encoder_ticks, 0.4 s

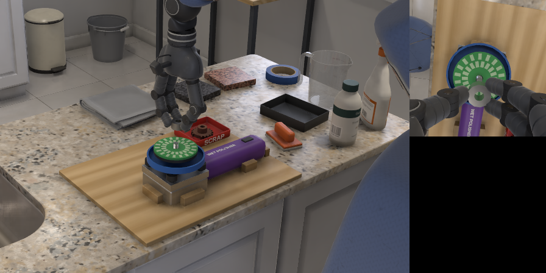R joints 154 6 -141 111 -30 46 -172, 661 13 1107, 0 1 -100, 100 6 0, 19, tips 0 -22 177, 15 19 178, -15 20 178. Torso joints 568. Base. Camera -369 880 1784, 65 -60 -47, -66 -75 4
3796,2116,440,3316,1708,2572,89,19,0,-22,177,15,19,178,-15,20,178,568,0,0,2048

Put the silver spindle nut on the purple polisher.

3758,2120,462,3328,1680,2529,97,4,0,-12,173,15,10,175,-15,12,175,568,0,0,2048
